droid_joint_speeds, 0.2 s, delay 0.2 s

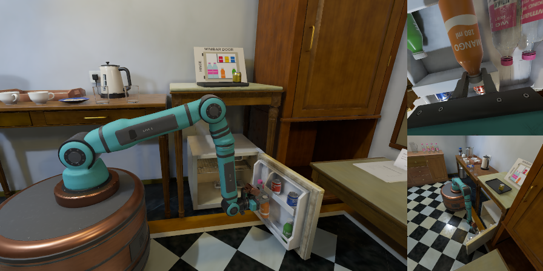R joints 27 69 104 -10 -83 1, 886 -377 267, 95 -30 -1, 30 95 0, 29. Base. Camera 18 -961 967, 56 77 -31, 81 -59 0

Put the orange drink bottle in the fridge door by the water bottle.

[-0.02, 0.03, -0.15, 0.01, 0.15, 0.02, 0.77, 0.000, 0.000, 0.00]
